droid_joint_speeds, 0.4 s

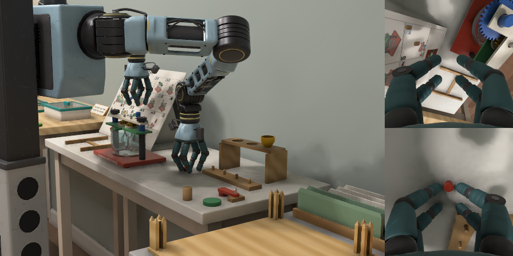R joints 91 45 -124 116 -105 60 -104, 380 -171 17, 0 0 -100, 100 -3 0, 20, tips 19 -18 131, 19 18 131, -19 19 131, -19 -19 131. L joints 109 43 -115 107 -80 76 -109, 459 166 174, 0 0 -100, -98 -20 0, 22, tips 19 19 131, 19 -19 131, -19 -19 131, -19 19 131. Torso joints 718. Base. Camera -755 -1329 430, 69 70 -18, 71 -70 0

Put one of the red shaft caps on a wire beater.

[0.00, 0.00, 0.00, -0.01, 0.00, 0.00, 0.00, 0.94, 0.000, 0.007, 0.000, 0.000, -0.006, 0.000, 0.000, -0.008, 0.000, 0.000, 0.008, 0.000, 0.00, 0.00, 0.00, 0.00, 0.00, 0.00, 0.00, 0.80, 0.000, 0.000, 0.000, 0.000, 0.000, 0.000, 0.000, 0.000, 0.000, 0.000, 0.000, 0.000, 0.000, 0.000, 0.000, 0.000]
